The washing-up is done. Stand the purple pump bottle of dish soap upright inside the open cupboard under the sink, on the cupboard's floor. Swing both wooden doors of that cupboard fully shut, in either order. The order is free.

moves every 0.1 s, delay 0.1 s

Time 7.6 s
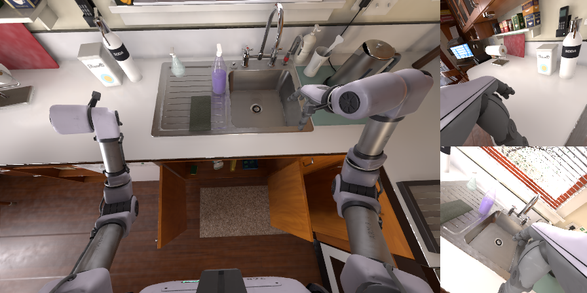C567 R564604326500600500497500600096t515488623i526605624m505606625r484606622l460602603e600616262 L386622331509593534595502468096t515512623i526395624m505394625r484394622l460398603e414634248

hold
R498504497500500501500t500503501i500497501m500496500r500496500l501497501 L501500501
R495511493500501503500t500505501i500495501m500495500r500495500l501497502 L502500501501500499500
R491521486500502505500m500495500r500495500 L503500502502501499500
R486531479500502508500t500504500i500495500m500495500r500495500 L504500502503501499500
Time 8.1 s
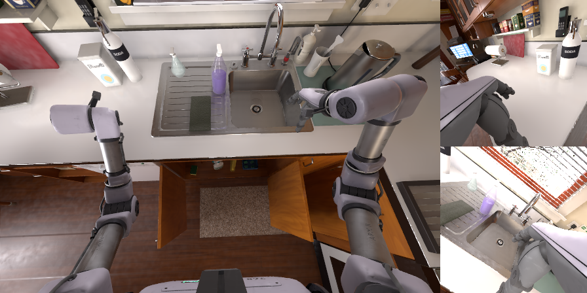C567 R563607324497600500498500600095t515492624i525601626m505602625r484602622l461599604e601617260 L386622332510593535595502468096t515512623i526395624m505394625r484394622l460398603e415634248

R482538473500503511500t500506500i500495500m500495500r500495500l500499501 L506501502504501498500
R481540470500503512500t500506500i500496500m500495500r500495500l500498501 L508502503504502498500
R480541467500503512500t500506500i500496500m500495500r500495500l501497502 L509502504505502498500
R481540467500504512500t500506500i500496500m500495500r500495500l501496502 L510501505506502497500
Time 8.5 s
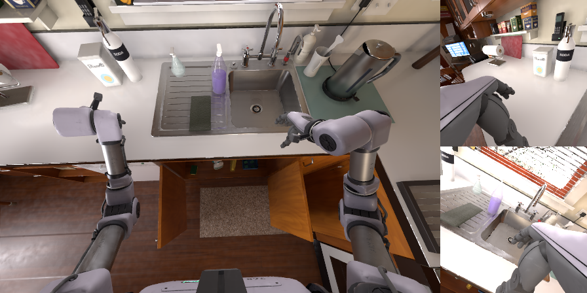C567 R555623313483598501502500600082t515499624i525595626m505596625r485596622l461597606e606625244 L389623333513591540594501466096t515512623i526395624m505394625r484394622l460398603e415635246

R482541466500504513500t500506500i500496500m500495500r500495500 L511501506507503497500
R483540466500504513500t500506500i500496500m500495500r500495500 L511502505507503497500
R484541465499504514500t500506500i500496500m500495500r500495500l501496501 L512502506507503496500
R485542465499505514500t500505500i500496500m500495500r500495500l501496502 L513502506507503496500
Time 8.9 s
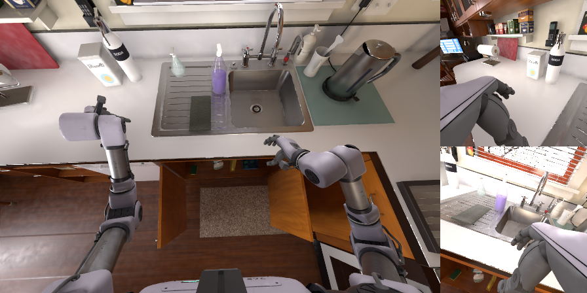C567 R546640299465594502508500600069t515506624i524590626m505590625r485589622l462593607e612628222 L394623336519586548593501462096t515512623i526395624m505394625r484394622l460398603e417638243

R488542465500506514500t500505500i500496500m500495500r500495500 L513502506507503497500
R490544465500506514500t500505500i500496500m500495500r500495500l501496501 L513502506507504497500
R494546466500508514500t500504500i500495500m500495500r500495500l501493501 L514502506507504496500
R497546469500509514500t500504500i500495500m500495500r500495500l501494500 L513502506506503496500
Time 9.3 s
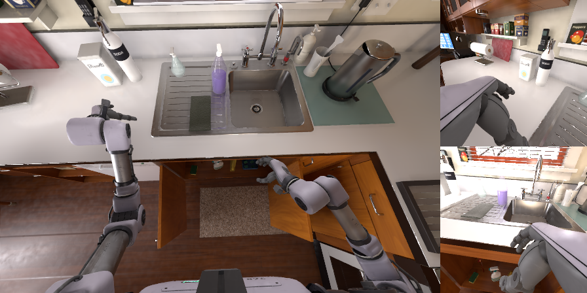C567 R541658284447585506516503599057t515512624i524585626m505583625r486583622l463587609e614626197 L400624339526579555590500457096t515512623i526395624m505394625r484394622l460398603e419640241

R501546470501511513500t500504500i500495500m500495500r500495500l501495500 L513502507506503496500
R504548470502513512500i500495500m500495500r500495500l501496500 L515502507507504496500
R506547469502515510500t499503500i500495500m500495500r500495500l501495500 L515503506507504497500
R508544470502517508500t499503500i500495500m500495500r500495500l501495500 L514503506506504497500
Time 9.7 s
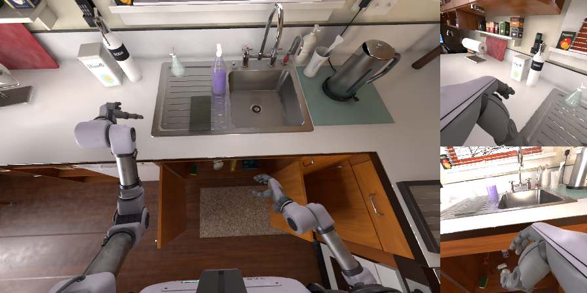C567 R541677271435574517532506595047t516516624i523579626m505577625r487577622l465580609e607624174 L406624342533572560588499453096t515512623i526395624m505394625r484394622l460398603e422642238

R509539472503518506500t500504500i500495500m500495500r500495500l501495500 L514502507506504496500
R508535473503518505500t500504500i499495500m500495500r500495500l501495500 L514502507506504496500
R508534472503519504500t500504500i499494500m500495500r500495500l501495500 L515503507506505496500
R508532473503519503500t500504500i499495500m500495500r500495500l501495500 L516503507506505496500
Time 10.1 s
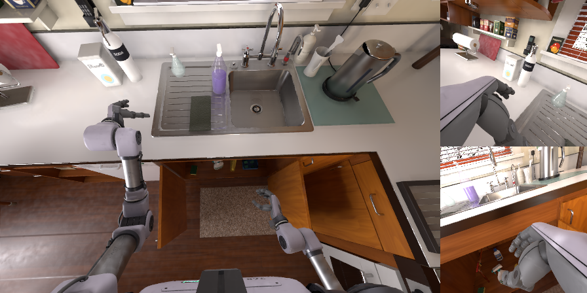C567 R545693260435567537554506584036t515520624i523572626m505571625r487570622l466574609e592623157 L412625345541565564585499447096t515512623i526395624m505394625r484394622l460398603e425643236

R507531473503519502500t500504500i499494500m500495500r500495500l501495500 L515502506506504496500
R506528473503519502500t500504500i499494500m500495500r500495500l501495500 L514502506506503497500
R505527472503519502500t500504500i499494500m500495500r500495500l501495500 L513502506506503497500
R503527472503519501500t500504500i499494500m500495500r500495500l501495500 L511502505505503497500
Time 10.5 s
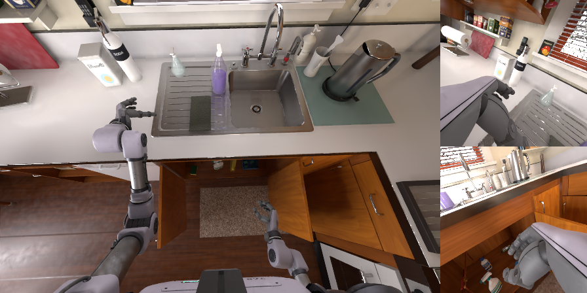C567 R548706249446562557575505566025t515525624i522565626m505564625r488564622l468567609e575623149 L419626348548557567582499442096t515512623i526395624m505394625r484394622l460398603e429645234

R501526472503519500500t500504500i499494500m500495500r500495500l501495500 L510501504504503497500
R500524474503518501500t500505500i499494500m500495500r500495500l501495500 L509501504503503498500
R500519478502514501500t500505500i499494500m500495500r500495500l501495500 L506501503503502498500
R500514484502510500500t500505500i499493500m500495500r500495500l501495500 L505501502
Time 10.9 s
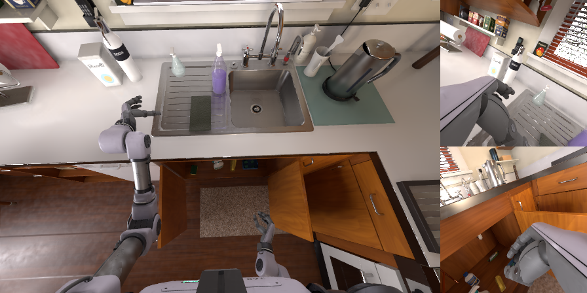C567 R549716238462559571590504544013t515530624i521557626m505558625r488558622l469561609e561624147 L423626349552552568579500439096t515512623i526395624m505394625r484394622l460398603e432646233

R500508491501506500500t500505500i499494499m500495500r500495500l501495500
R500503497t500505500m500495500r500495500l501495500 L501500501
R500500500t500505500l501495500
Rt500505500
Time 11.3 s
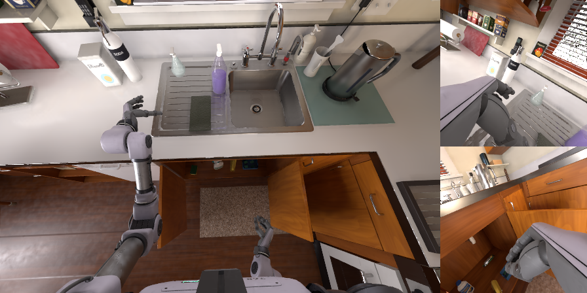C567 R549719234468558575593503538000t515536624i521550625m505552626r489552622l470555610e556626148 L424626350553550568579500439096t515512623i526395624m505394625r484394622l460398603e433646233

Rt500505500
Rt500502499m500499499 B503497498
Rt501511496i500494498m500497498 B511490492
Rt503522490i499488495m500494497 B522480483
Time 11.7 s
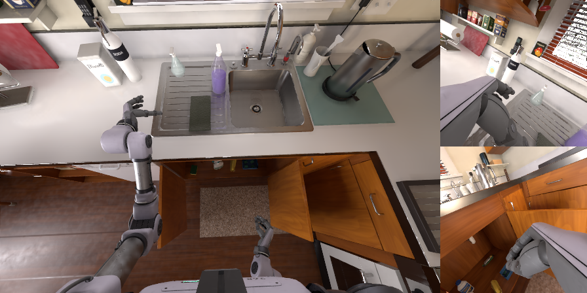C567 R549719234468558575593503538000t515540624i521551625m505550625r489551622l471552609e556626148 L424626350553551568579500439096t515512623i526395624m505394625r484394622l460398603e433646233

Rt503523490i499487494m500494497 B532470476
Rt502513495i499492497m500497499 B539462471
Rt501502499i500497499m500499500 B543458467
Rt501500500i500498500m500500501 B544458467
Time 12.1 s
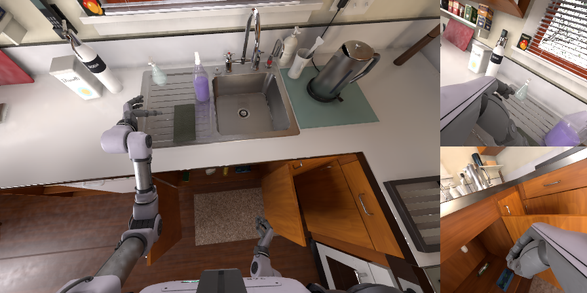C567 R549719234468558575593503538000t514543623i521551625m505550625r489551622l471552609e554626146 L424626350553550568579500439096t515512623i526395624m505394625r484394622l460398603e430646230

Ri500498499 B541461469
Rm500500499 B536466472
Ri500498499 B528474478
Rm500499499 B517484487
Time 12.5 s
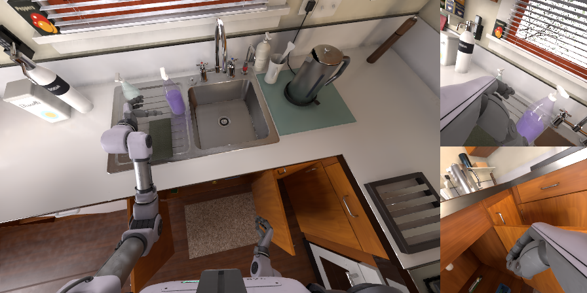C567 R549719235468558575593503538000t515541624i521551625m505550625r489551622l471552609e555626147 L424626350553550568579500439096t515512623i526395624m505394625r484394622l460398603e431646231

Rm500499500 B507493495
hold
hold
hold
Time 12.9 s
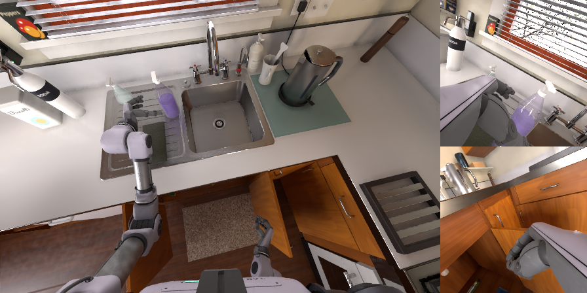C567 R549719234467558575593503538000t515541624i521551626m505550625r489551622l471552609e556626148 L424626350553551568579500439096t515512623i526395624m505394625r484394622l460398603e433646233

hold
hold
hold
L498505507499500501500
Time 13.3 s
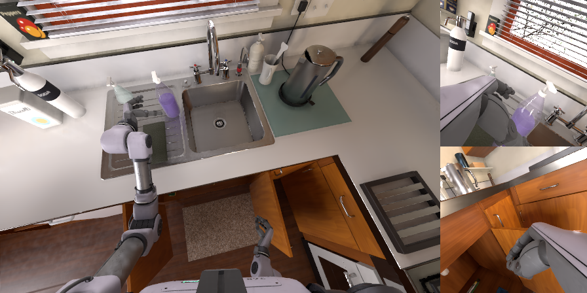C567 R549719234468558575593503538000t515541624i521551626m505550625r489551622l471552609e556626148 L424626350553550568579500439096t515512623i526395624m505394625r484394622l460398603e433646233

L496510515498500502500
L493515524497500502500
L491519529497499503500
L492518527497499503500
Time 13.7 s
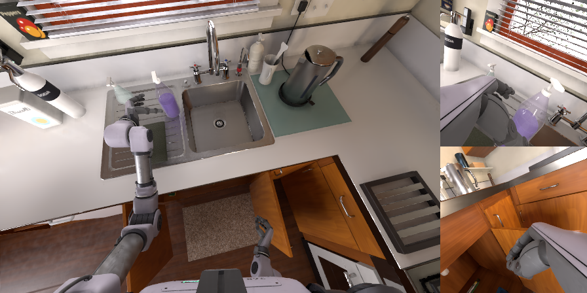C567 R549719234468558575593503538000t515541624i521551626m505550625r489551622l471552609e556626148 L422631357552554566579500439096t515512623i526395624m505394625r484394622l460398603e433644237

Ri500497499 L495513519497500502500
Rt501503499 L497506509
L498502503500499501500
hold
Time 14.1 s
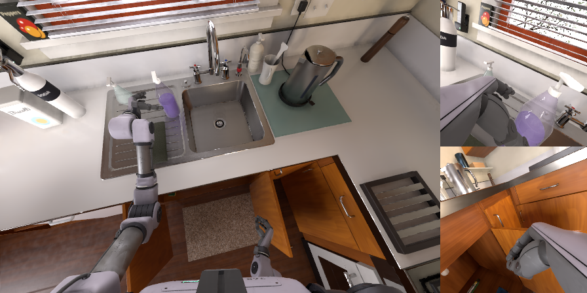C567 R549719234468558575593503538000t515541624i521551625m505550625r489551622l471552609e556626148 L420636364550557565579500439096t515512623i526395624m505394625r484394622l460398603e432641244

hold
L505505505
L509510511
L513515518
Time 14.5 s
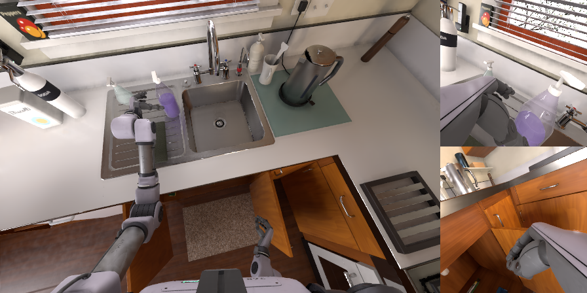C567 R549719234468558575593503538000t515541624i521551625m505550625r489551622l471552609e556626148 L421637365550557565579500439096t515512623i526395624m505394625r484394622l460398603e434641244

L514518521
Rt500503499 L515518521
L513516518t500499501i500501501m500502500r500502500l500501501
L511513514t500495501i500505501m500505500r500505500l501504502
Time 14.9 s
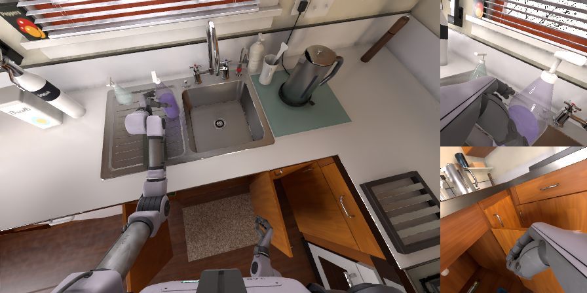C567 R549719234468558575593503538000t515541624i521551625m505550625r489551622l471552609e556626148 L427645374550557565579500439096t515512623i526395624m505394625r484394622l460398603e440639249

Rt501503499 L508509510t500492501i499508501m500508500r501508500l501506503
L505505506t500490501i499509500m500510500r501510500l501507503
Lt500490500i501495498m500511500r501510500l501506503
Lt500501500i501493498m500510500r501510500l501506503
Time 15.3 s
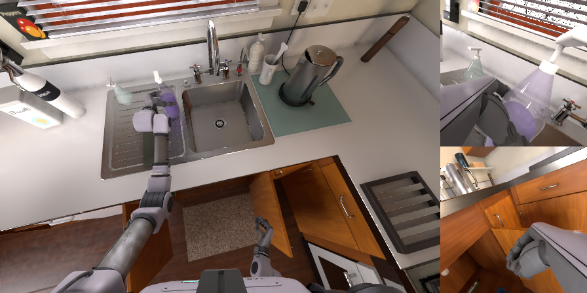C567 R549719234468558575593503538000t515541624i521551625m505550625r489551622l471552609e556626148 L430648377550557565579500439084t515504624i525405627m505404625r485404622l462405607e443637252

Lt500491501i500499500m500501500r500499500l500501500
Lt501478502i499510503m500503500r500497500
Lt501467500i499515503m500504500
Lt501472500i499513503m500509500
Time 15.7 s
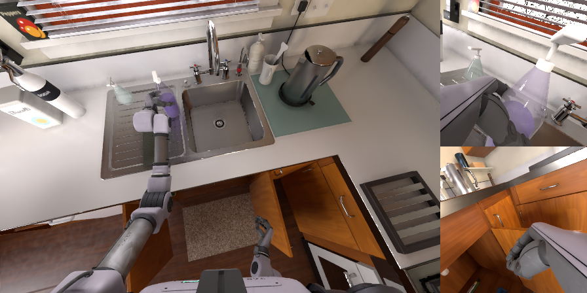C567 R549719234468558575593503538000t515541624i521551625m505550625r489551622l471552609e556626148 L430648377550557565579500439082t515499625i525400626m505404625r485406622l462408607e443637252

Lt501472499i499515503m500510500l500500501
L500500500r500501500
L498495496
L496488490
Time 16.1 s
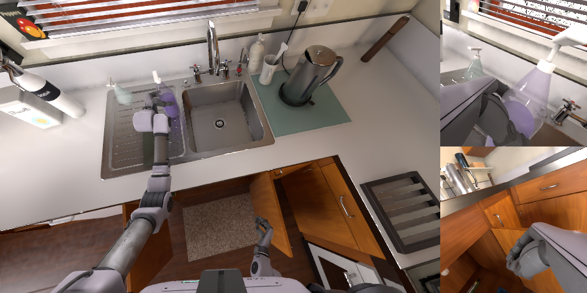C567 R549719234468558575593503538000t515541624i521551625m505550625r489551622l471552609e556626148 L429647377550557565579500439082t514499625i525400626m505405625r485406622l462407608e443637252

L493478481
L490473472t506471499
L487475462500499500500
L486482455
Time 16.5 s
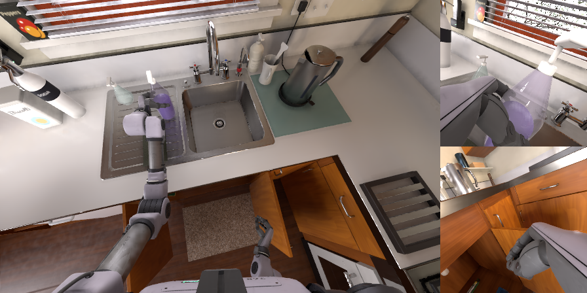C567 R549719234468558575593503538000t515541624i521551625m505550625r489551622l471552609e556626148 L426639368549557565580500440082t513500625i525401627m505405625r485407622l462407608e440640247

L486488451
L486492449500500500500
L487496448500499500500
L489499448
